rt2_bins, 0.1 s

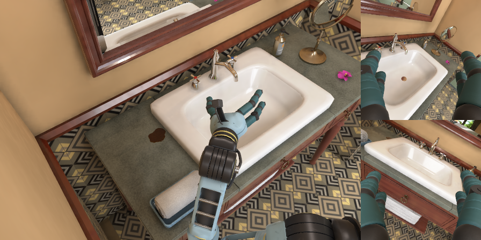R 412 -55 210, 48 85 -21, 84 -37 40, 112, tips 19 -66 131, 19 66 131, -19 66 131, -19 -66 131. L 389 400 358, 97 -15 -18, -7 -92 39, 112, tips 19 66 131, 19 -66 131, -19 -66 131, -19 66 131. Camera -130 452 919, 62 11 -78, 15 -99 -3

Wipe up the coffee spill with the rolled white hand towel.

0 128 128 127 128 128 128 0 128 128 128 128 128 128 128 128 128 128 128 128 128 128 127 128 128 128 0 128 128 128 128 128 128 128 128 128 128 128 128
